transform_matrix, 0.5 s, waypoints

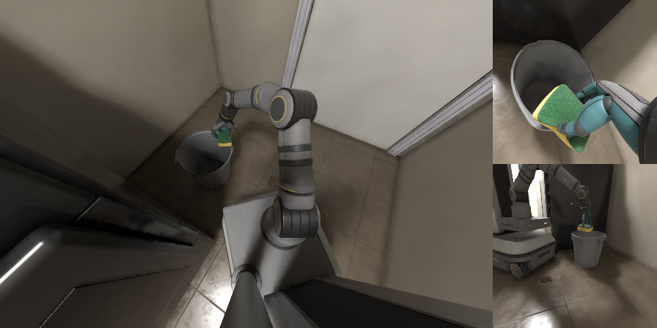R 527 122 333, -3 -20 -98, 25 95 -20, 40, tips 13 11 105, 17 63 106, 4 64 106. Camera 4 142 967, 47 -12 -87, -25 -97 0
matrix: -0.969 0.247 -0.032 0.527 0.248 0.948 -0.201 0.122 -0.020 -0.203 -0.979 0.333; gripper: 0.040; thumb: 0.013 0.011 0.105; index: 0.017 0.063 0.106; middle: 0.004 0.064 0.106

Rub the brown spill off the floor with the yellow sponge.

matrix: -0.997 -0.067 0.031 0.502 -0.071 0.983 -0.166 -0.006 -0.020 -0.168 -0.986 0.303; gripper: 0.024; thumb: 0.013 0.019 0.104; index: 0.017 0.058 0.105; middle: 0.004 0.060 0.105
